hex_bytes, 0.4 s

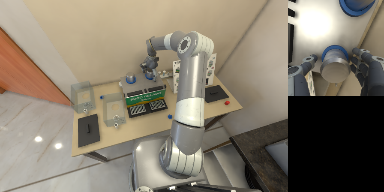R 54 726 729, -2 100 3, -51 -3 86, 105, tips 0 -70 175, 30 58 178, 0 58 178, -30 58 178. Base. Camera 919, 0 82 57, 100 0 0

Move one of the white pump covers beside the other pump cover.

7F68105AA8008008004BF80081E80480083A80080083A800800847800800800800
